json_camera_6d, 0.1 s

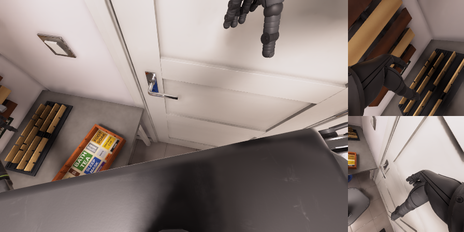R 109 -124 227, 7 61 79, -29 -75 60, 81, tips 13 -10 103, 18 89 104, 3 90 105, -11 90 102, -24 88 86. L -657 34 598, 0 40 91, 85 49 -22, 71, tips 13 4 104, 20 -78 106, 5 -82 105, -8 -34 56, -18 -33 50. Base. Head -12 66. Camera 728, 0 -41 -91
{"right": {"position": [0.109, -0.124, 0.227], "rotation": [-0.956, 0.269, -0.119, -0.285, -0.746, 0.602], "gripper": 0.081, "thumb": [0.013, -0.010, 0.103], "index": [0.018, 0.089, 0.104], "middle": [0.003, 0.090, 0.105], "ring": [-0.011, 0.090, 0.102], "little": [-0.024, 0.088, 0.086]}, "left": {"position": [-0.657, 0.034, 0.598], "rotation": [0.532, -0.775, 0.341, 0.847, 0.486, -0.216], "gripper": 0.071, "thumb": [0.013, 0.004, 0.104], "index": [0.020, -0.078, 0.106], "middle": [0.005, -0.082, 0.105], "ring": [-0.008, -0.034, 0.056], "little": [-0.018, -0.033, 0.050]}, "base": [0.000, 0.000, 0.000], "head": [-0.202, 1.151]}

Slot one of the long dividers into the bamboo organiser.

{"right": {"position": [0.109, -0.124, 0.227], "rotation": [-0.956, 0.269, -0.119, -0.285, -0.746, 0.602], "gripper": 0.081, "thumb": [0.013, -0.010, 0.103], "index": [0.018, 0.089, 0.104], "middle": [0.003, 0.090, 0.105], "ring": [-0.011, 0.090, 0.102], "little": [-0.024, 0.088, 0.086]}, "left": {"position": [-0.659, 0.036, 0.607], "rotation": [0.495, -0.797, 0.348, 0.869, 0.456, -0.191], "gripper": 0.051, "thumb": [0.013, -0.008, 0.104], "index": [0.020, -0.067, 0.106], "middle": [0.005, -0.070, 0.105], "ring": [-0.008, -0.034, 0.056], "little": [-0.017, -0.033, 0.050]}, "base": [0.000, 0.000, 0.000], "head": [-0.202, 1.150]}
